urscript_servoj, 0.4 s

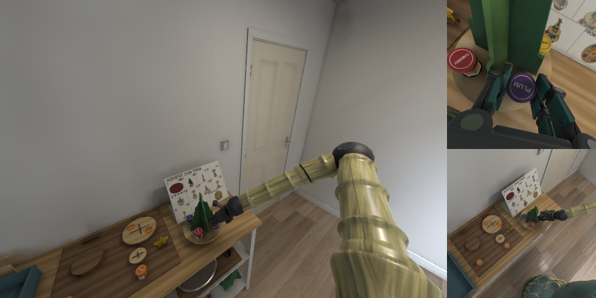R joints 116 60 34 123 -141 -33 -109, 694 -295 128, 56 21 -80, 35 -94 0, 42. Torso joints 804. Camera 132 -45 828, 81 -43 -40, -47 -88 0
servoj([2.0304, 1.0506, 0.5928, 2.1551, -2.4596, -0.5786, -1.8986])
rq_move(159)
set_torso([0.804])

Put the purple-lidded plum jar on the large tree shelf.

servoj([1.9823, 1.0476, 0.6084, 2.1405, -2.5105, -0.5743, -1.8665])
rq_move(184)
